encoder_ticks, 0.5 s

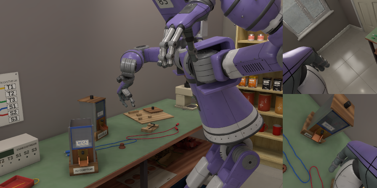R joints 110 62 -95 139 73 -112 123, 322 -250 220, -37 2 -93, 57 -78 -24, 29, tips 15 16 125, 15 77 125, 7 44 74, -10 40 66. L joints 98 125 -25 122 104 -98 41, 224 459 529, 0 0 -100, -82 -57 0, 96, tips 15 12 123, 21 -106 124, 4 -106 125, -13 -107 122. Torso joints 445. Base. Camera 379 1155 611, -8 -97 -23, -100 9 -2
3301,2752,969,3629,2878,775,3443,29,15,16,125,15,77,125,7,44,74,-10,40,66,3162,3470,1766,3437,3227,932,2509,96,15,12,123,21,-106,124,4,-106,125,-13,-107,122,445,0,0,2048

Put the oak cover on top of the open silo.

3244,3069,961,3652,2748,867,3354,29,15,16,125,15,77,126,7,44,74,-10,40,66,3162,3471,1766,3438,3226,932,2509,96,15,12,123,21,-106,124,4,-106,125,-13,-107,122,445,0,0,2048
